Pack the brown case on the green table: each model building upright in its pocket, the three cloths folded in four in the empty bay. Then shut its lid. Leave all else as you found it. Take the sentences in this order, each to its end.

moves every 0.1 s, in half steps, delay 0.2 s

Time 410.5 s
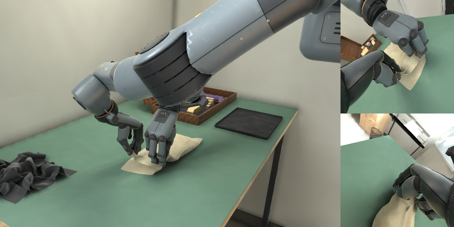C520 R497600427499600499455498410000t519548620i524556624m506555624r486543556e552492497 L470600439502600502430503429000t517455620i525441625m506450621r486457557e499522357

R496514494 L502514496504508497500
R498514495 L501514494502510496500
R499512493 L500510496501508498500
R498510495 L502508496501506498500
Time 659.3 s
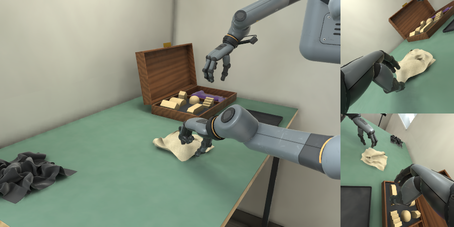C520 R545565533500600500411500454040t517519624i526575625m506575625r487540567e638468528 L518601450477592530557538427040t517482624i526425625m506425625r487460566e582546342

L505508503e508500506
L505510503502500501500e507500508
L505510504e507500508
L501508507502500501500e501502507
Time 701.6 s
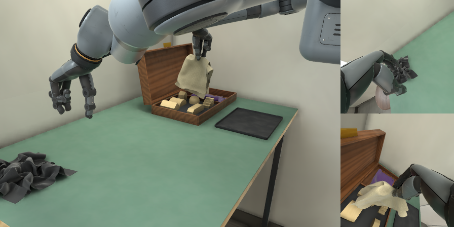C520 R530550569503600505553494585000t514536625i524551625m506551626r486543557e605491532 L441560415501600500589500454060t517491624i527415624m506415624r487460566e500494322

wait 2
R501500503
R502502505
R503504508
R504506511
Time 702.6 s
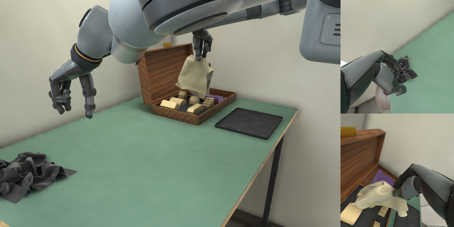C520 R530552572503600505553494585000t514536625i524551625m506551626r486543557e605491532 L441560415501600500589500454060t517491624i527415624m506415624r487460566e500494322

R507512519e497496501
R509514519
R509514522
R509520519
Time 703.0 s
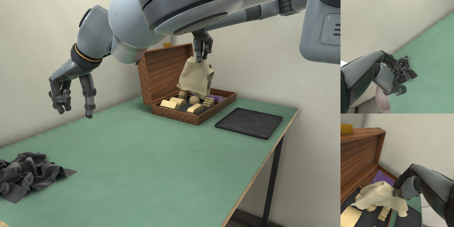C520 R531554575503600504553495585000t514536625i524551625m506551626r486543557e605491532 L441560415501600500589500454060t517491624i527415624m506415624r487460566e500493322

R509522518
R510522516
R510522516
R510522516
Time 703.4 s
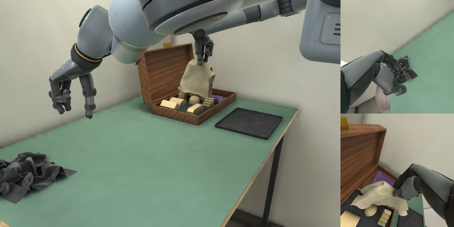C520 R533558580503600504553495585000t514536625i524551625m506551626r486543557e605493532 L441560415501600500589500454060t517491624i527415624m506415624r487460566e500493322

R512522517
R512520517502500501500
R511518519
R513516519
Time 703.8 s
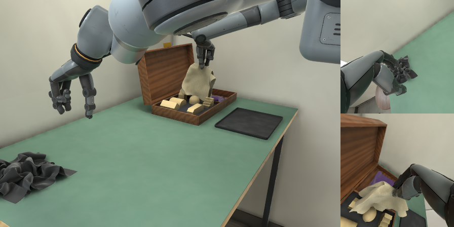C520 R536563584503600504553495585000t514536625i524551625m506551626r486543557e605494531 L441560415501600500589500454060t517491624i527415624m506415624r487460566e500493322

R515516520
R516514523503500499500
R514514522
R514514522
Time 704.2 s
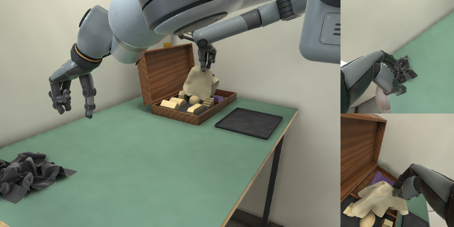C520 R538567588503600505553494585000t514536625i524551625m506551626r486543557e606496531 L441560415501600500589500454060t517491624i527415624m506415624r487460566e500493322

R515516520
R515516520503500499500
R515516520
R513516519503500499500
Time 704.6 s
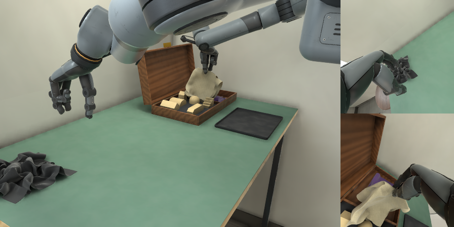C520 R541571593503600506553493585000t514536625i524551625m506551626r486543557e606497531 L441560415501600500589500454060t517491624i527415624m506415624r487460566e500493322

R512516521503500499500
R513518519503500499500
R513518519503500499500
R513518519504500497500e490504498
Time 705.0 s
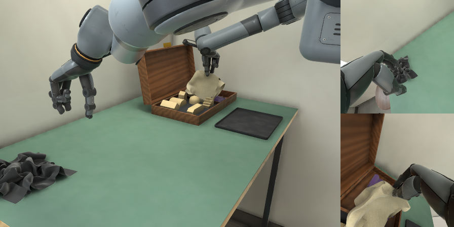C520 R544575597505600507553491584000t514536625i524551625m506551626r486543557e605499530 L441560415501600500589500454060t517491624i527415624m506415624r487460566e500493322

R513518519
R511518519503500499500
R514520518503500499500
R512520517503500499500
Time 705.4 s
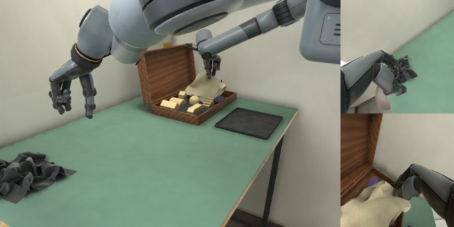C520 R547579602506599509553489584000t514536625i524551625m506551626r486543557e603501529 L441560415501600500589500454060t517491624i527415624m506415624r487460566e500494322

R510522516503500499500
R510522516505500498500
R508522515
R508520515503500499500
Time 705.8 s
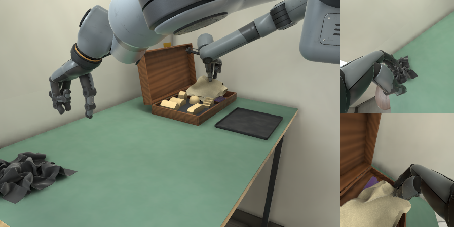C520 R550584606507599511553487584000t514536625i524551625m506551626r486543557e601504528 L441560415501600500589500454060t517491624i527415624m506415624r487460566e500494322

R507520512503500499500
R508518511504500497500
R506514510
R503512508503500499500
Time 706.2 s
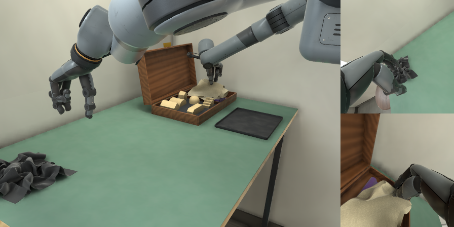C520 R551588609508599513553485584000t514536625i524551625m506551626r486543557e597507526 L441560415501600500589500454060t517491624i527415624m506415624r487460566e500494322

R504510506
R505510504
R505508504
R503506504503500499500
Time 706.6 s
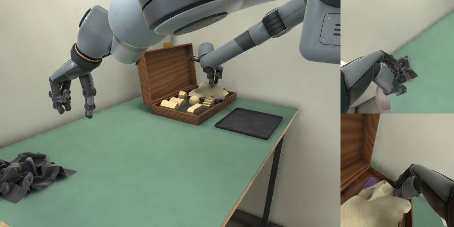C520 R553592611509599514552483584000t514536625i524551625m506551626r486543557e594510523 L441560415501600500589500454060t517491624i527415624m506415624r487460566e500494322

hold
hold
R500500500
hold
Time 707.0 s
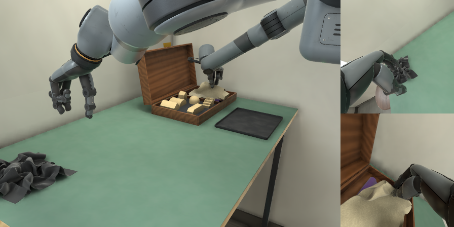C520 R553593611510598515552482583000t514536625i524551625m506551626r486543557e592511522 L441560415501600500589500454060t517491624i527415624m506415624r487460566e500494322

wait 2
R500500500
R500504500
R500506500
R499510502501500498500
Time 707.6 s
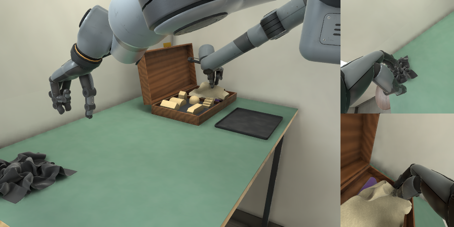C520 R553593612510598515552482583000t514536625i524551625m506551626r486543557e592512522 L441560415501600500589500454060t517491624i527415624m506415624r487460566e500494322

R499510502503500499500
R499516497501500498500e474510481
R504520495e466512478
R496508503504500500500e462508478
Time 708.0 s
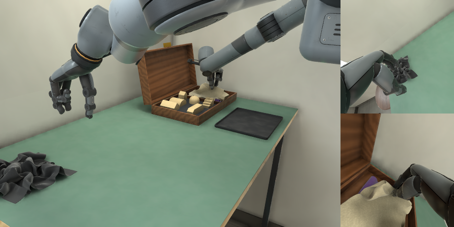C520 R553595612510598516552481583000t514536625i524551625m506551626r486543557e589514519 L441560415501600500589500454060t517491624i527415624m506415624r487460566e500494322

R493498506e470500484
R493492506504500500500e481494493
Re492494498
R502498501
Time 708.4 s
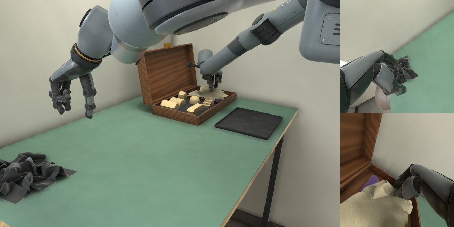C520 R553598612511598517552480583000t514536625i524551625m506551626r486543557e582515515 L441560415501600500589500454060t517491624i527415624m506415624r487460566e500494322

hold
hold
hold
hold
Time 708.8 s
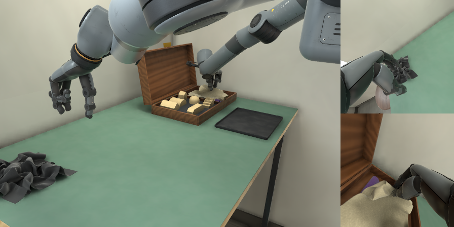C520 R553597612511598518552479583000t514536625i524551625m506551626r486543557e581514515 L441560415501600500589500454060t517491624i527415624m506415624r487460566e500493322

Ri499483492
Rt505529488i499490495m500490493r500499501
Rt503507496i501506500m500506498r500498506
Rt503489499i502517501m500518500r500499507
R500500500t502483499i502519500m500516499r500498508
Rt501481500i502518499m500517500r500499505
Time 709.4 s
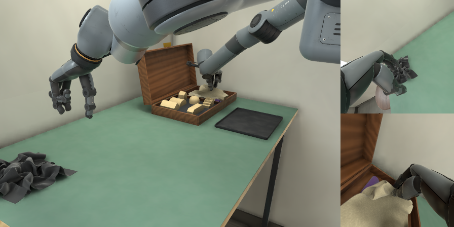C520 R553597612511598518552479583000t515537624i524553625m506553625r487542558e581514515 L441560415501600500589500454060t517491624i527415624m506415624r487460566e500493322

Rt500491500i501509499m500508500r500499503
Ri500503500
hold
hold
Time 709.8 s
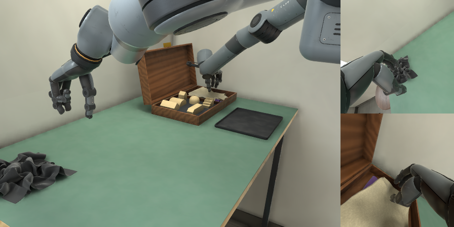C520 R553597612511598518552478583036t517520623i526573624m506573624r487540566e581514515 L441560415501600500589500454060t517491624i527415624m506415624r487460566e500493322

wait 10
R497496501e505478518
R500492500e512454535
R504486502
R504480500497500501500
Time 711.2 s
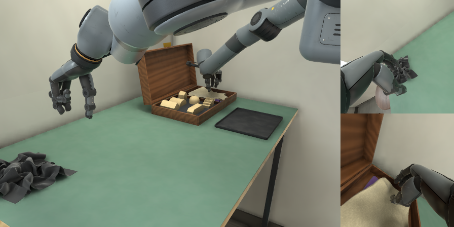C520 R552597612512598518552478583037t517520623i526573625m506574625r487540566e581512516 L441560415501600500589500454060t517491624i527415624m506415624r487460566e500494322

R503476499
R502470501497500501500
R502470496
R500468496496500503500
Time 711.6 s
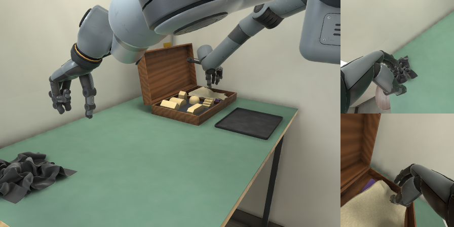C520 R553592612511598518552479583037t517520623i526573625m506574625r487540566e584502523 L441560415501600500589500454060t517491624i527415624m506415624r487460566e500494322

R500468491
R501468489496498503500
R500470487495498502500
R497470483494498504500
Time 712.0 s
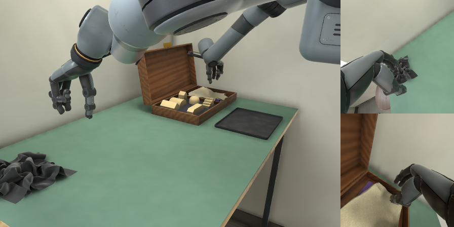C520 R553585611510598516552481583037t517520623i526573625m506574625r487540566e588492528 L441560415501600500589500454060t517491624i527415624m506415624r487460566e500494322

R495470482494498504500e518456509
R497470483495498502500e513458506
R498472481495496502500e521466508
R499472479495494502500e533472509
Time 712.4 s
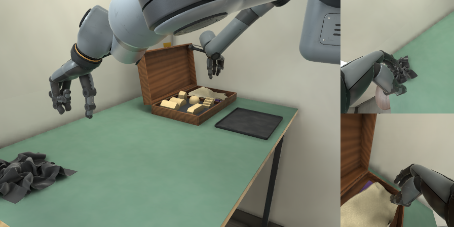C520 R552578608507599513550485585037t517520623i526573625m506574625r487540566e593483531 L441560415501600500589500454060t517491624i527415624m506415624r487460566e500494322

R499474478495490502500e538478509
R499474478495490502500
R499474478495490502500
R498474477495488502500
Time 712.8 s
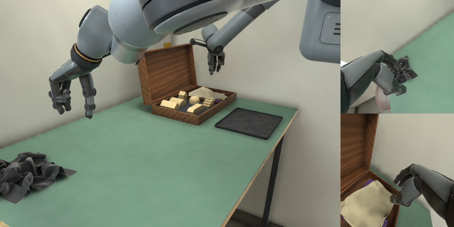C520 R551572603505599510546489588037t517520623i526573625m506574625r487540566e599476532 L441560415501600500589500454060t517491624i527415624m506415624r487460566e500493322

R498476477495488502500
R498474477496490503500
R499476478496490503500
R499478479496490500500
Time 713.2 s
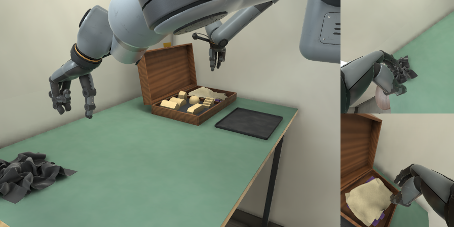C520 R551566598503600507538493592037t517520623i526573625m506574625r487540566e606470533 L441560415501600500589499454060t517491624i527415624m506415624r487460566e500493322

R500482482496492500500
R498486486497494501500
R498488490497494501500
R499492493
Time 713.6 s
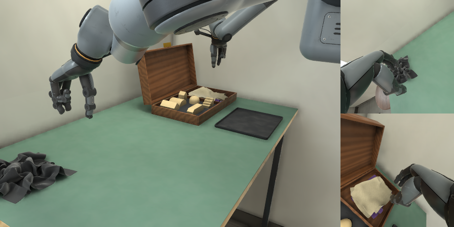C520 R551562593501600505532495595037t517520623i526573625m506574625r487540566e612466533 L441560415501600500589500454060t517491624i527415624m506415624r487460566e500493322

hold
hold
hold
R498498490500496500500t500498500i500502500m500501500 L499500497t500494500i499506500m500505500
R496496480500492500500 L501500494500502500500
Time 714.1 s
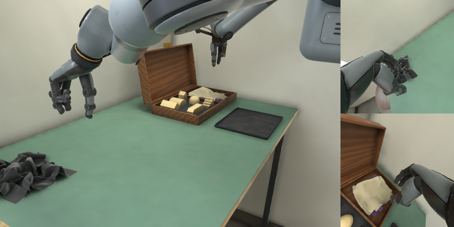C520 R550560592501600504530496595037t517520623i526573625m506574625r487540566e614465532 L441560415501600500589500454060t517491624i527415624m506415624r487460566e500493322

R494496471499490502500 L502502492500504500500t500494500m500505500
R490494464499488502500m500501500 L501502489500504500500t500496500i500505500m500505500
R487494456498486499500 L500502487500506500500t500496500m500505500
R484492448498482499500 L500504487500506500500
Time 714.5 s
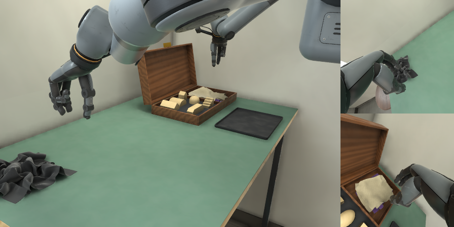C520 R549560589501600504525496597040t517519623i526575625m506574625r487540566e616464532 L441560414501600500588499453049t517486624i526421624m506420624r487460566e501493322

R482492440498478499500e518486495 L499504484500506500500t500494499i500502500m500503499
R481490433498476499500e513486495 L500504480500508500500t500499500i500501500m500501500
R478490425498474499500e513486495 L502504477500510500500t500496500i500502500m500503500
R477490418497472501500e515492496 L500506476500510500500t500501500i500500501m500500501
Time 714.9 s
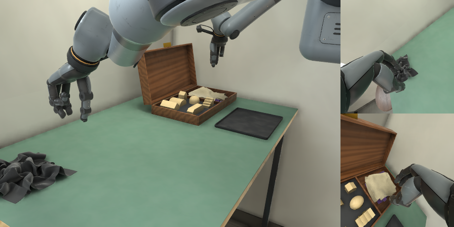C520 R546558578500600503512497599040t517519623i526575625m506575625r487540566e620462532 L441561411501600500586499449041t517482623i526425624m506425624r487460566e502491320

R475490413496470500500 L499506475500510500500t500501500
R473488412496470500500 L499506473500510500500i500499500
R471488411496468500500 L501506474498510499500m500499500
R472490409498468499500 L501508474498512499500
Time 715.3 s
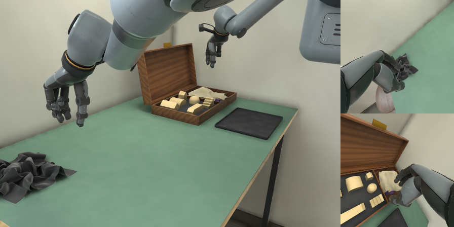C520 R541556560500600502491498600040t517519623i526575625m506575625r487540566e623460531 L441562406500600500582500442039t517481623i526425625m506426625r487460566e504487317

R473494412498468499500 L499506475501512498500
R473500412498468499500e484496501 L499506473501510498500
R473504412498468499500e477498502 L499506473500510500500
R470506413500468500500e471502504 L501508474500510500500
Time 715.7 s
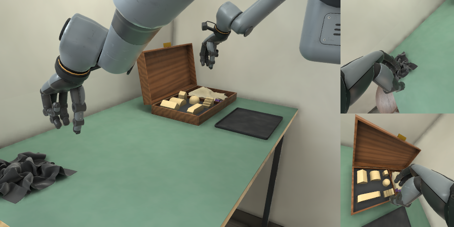C520 R535553540500600501467499594040t517518623i526575625m506575625r487540566e623460531 L441563400501600499577499436040t517481623i526425625m506425625r487460566e506483314

R471508411500466500500e467506504 L501508474500510500500
R473506412498466499500e468506503 L500506476500512500500
R472506414497468501500e462506502 L500506476498512499500
R472506414499468502500 L501508474498510499500
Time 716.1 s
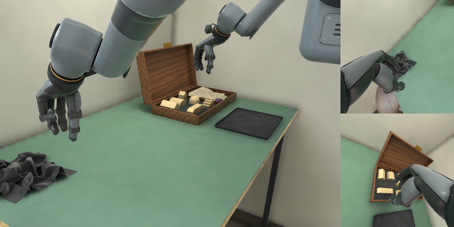C520 R530554521500600501445499583040t517518623i526575625m506575625r487540566e617460531 L441565395501600499571499430040t517481623i526425625m506425625r487460566e507480312

R471506411500468500500 L502508477500510500500
R471506411500466500500 L504510478501512498500
R470506413500466500500e446506497 L503510475501510498500
R472506414498468499500e439504489 L502510477500510500500
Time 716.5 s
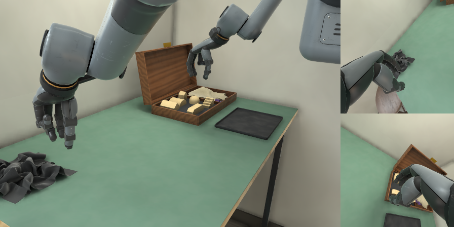C520 R524556502500600500426500567040t517518623i526575625m506575625r487540566e607462532 L442567389501600498565498424040t517481623i526425625m506425625r487460566e509476311

R472506414500468500500e441506490 L502510477498512499500
R470506413499468502500e442510488 L504508478498512499500
R470508413500468500500e439512484 L505508476500510500500
R469510415498468499500e436512476 L505510476500510500500
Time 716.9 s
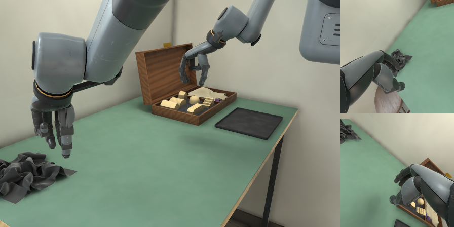C520 R518557482500600501412500547040t517518623i526575625m506575625r487540566e594464530 L442569384501600498558498419040t517481623i526425625m506425625r487460566e509474311

R462512416498472499500e430516469 L502510477500510500500
R457516418500476500500e425516462 L502508477498512499500
R456522420500478500500e428520460 L503510475499512497500
R453522421498478499500e433520455 L504510478501510498500
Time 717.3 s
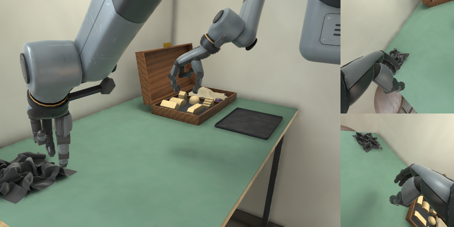C520 R511559463500600500403500525040t517518623i526575625m506575625r487540566e579467525 L443571379500600498552498415040t517481623i526425625m506425625r487460566e510473311

R455522421498478499500 L504510478500510500500
R455520421500478500500 L504508478500512500500
R458520420500478500500e445518448 L502508477500512500500
R458518425500478500500 L504508478498510499500
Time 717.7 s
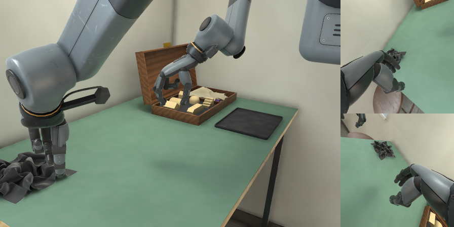C520 R501564446502600500400502509040t517518623i526575625m506575625r487540566e564471515 L444573374501600498545497411040t517481623i526425625m506425625r487460566e510472310

R459518432500480500500 L503508479498508499500
R465516437498482499500 L504508482500508500500
R470514446498484499500e470510455 L503506484500508500500
R473512454500488500500 L501504487500508500500
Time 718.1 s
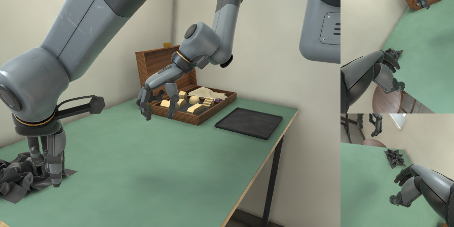C520 R492568429503600501400503492040t517518623i526575625m506575625r487540566e553476503 L444575369501600497538497407040t517481623i526425625m506425625r487460566e511473310

R477510460499490502500 L501504489500506500500
R481508465499490502500 L502504490501504498500
R485506475500492500500 L502502492
R489504481500494500500 L500502496500502500500
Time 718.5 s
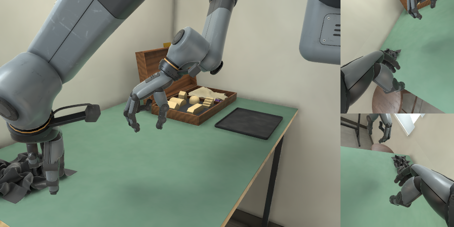C520 R486571418503600501402503482040t517518623i526575625m506575625r487540566e548478494 L444576366500600497533497405040t517481623i526425625m506425625r487460566e511474310

R494502489
L503500499
hold
hold
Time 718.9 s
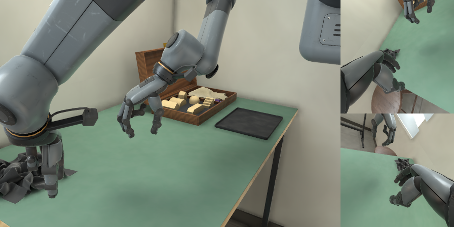C520 R484573414503600501403503478040t517518623i526575625m506575625r487540566e546480490 L444577364501600497531497405040t517481623i526425625m506425625r487460566e511474310

B501500500
B508500500
B521500500
B536500500
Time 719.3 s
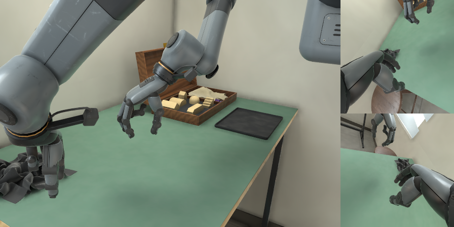C520 R484573414503600501403503478040t517518623i526575625m506575625r487540566e546480490 L445577364501600497531497405040t517481623i526425625m506425625r487460566e511474310

B547500500
B554500500
B557500500
B554500500
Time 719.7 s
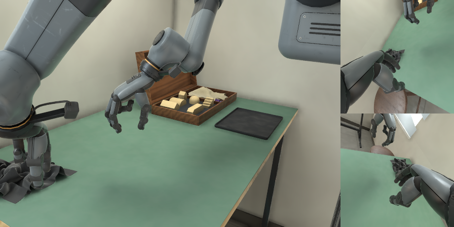C520 R473572421503600501403503478040t517518623i526575625m506575625r487540566e534480497 L433576371500600497531497405040t517481623i526425625m506425625r487460566e499474317

B546500500
B535500500
B521500500
hold
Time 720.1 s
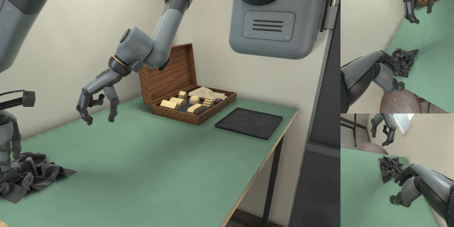C520 R452573434503600501403503478040t517518623i526575625m506575625r487540566e514480509 L412577384501600497531497405040t517481623i526425625m506425625r487460566e479474329

hold
hold
hold
hold
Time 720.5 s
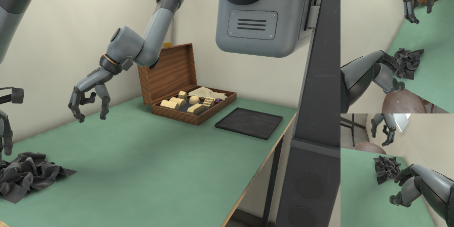C520 R448573436503600501403503478040t517518623i526575625m506575625r487540566e510480512 L408577387501600497531497405040t517481623i526425625m506425625r487460566e475474332

hold
hold
L503498499
R503498499
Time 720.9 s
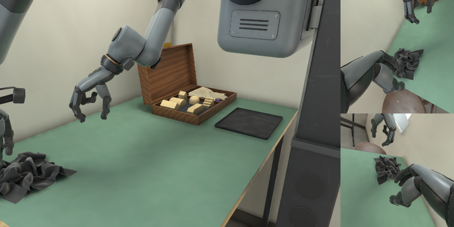C520 R448573436503600501403503478040t517518623i526575625m506575625r487540566e510480512 L408577387501600497531497405040t517481623i526425625m506425625r487460566e475474332

hold
R498504499i500499500m500499500 L499502502t500499500m500501500
R494510495 L498508504t500494500i500503500m500503499
R489518490500498500500 L499516506t500499500i500501500m500501500
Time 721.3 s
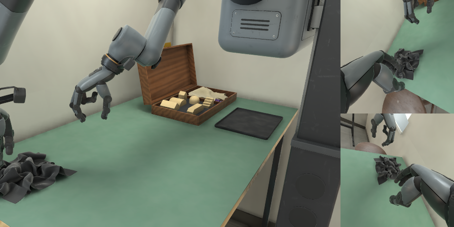C520 R448572436503600501403503478040t517518623i526575625m506575625r487540566e510480512 L409577387501600497531497405040t517481623i526425625m506425625r487460566e475474332

R483526483t500501500 L498522508t500494499i500504499m500504499r500500499
R479534479500498500500 L497528512500498500500t500501500i500501500m500501500r500500501
R477538478500498500500 L496532514
R476538480 L496532514r500500501
